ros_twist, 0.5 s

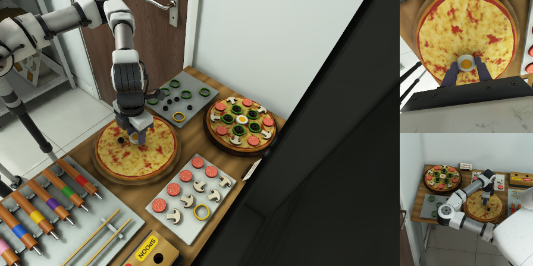R 607 -155 67, -1 0 -100, 65 -76 -1, 41. Base. Camera 669 -612 674, 17 59 -79, 98 -14 11

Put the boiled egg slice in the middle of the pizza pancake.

twist: {linear: {x: 0.000, y: 0.000, z: -0.041}, angular: {x: 0.00, y: 0.00, z: 0.00}}
gripper: {position: 0.049}
cmd_vel: {linear: {x: 0.000, y: 0.000}, angular: {z: 0.000}}
